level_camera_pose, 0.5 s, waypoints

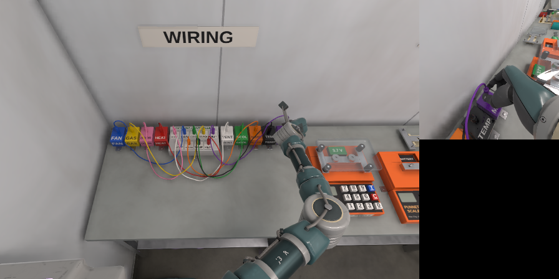R 335 814 609, -16 79 60, 96 -2 28, 2, tips 16 35 124, 16 59 126, 6 45 63, -10 43 56, -22 42 51. Base. Camera 910, 1 84 54, 100 -1 0
R584704402484579560596498528002t500500500i500500500m500500500r500500500l500500500 B500500500

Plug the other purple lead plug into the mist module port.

R584706402484579559596498528000t503517494i503482493l501499501
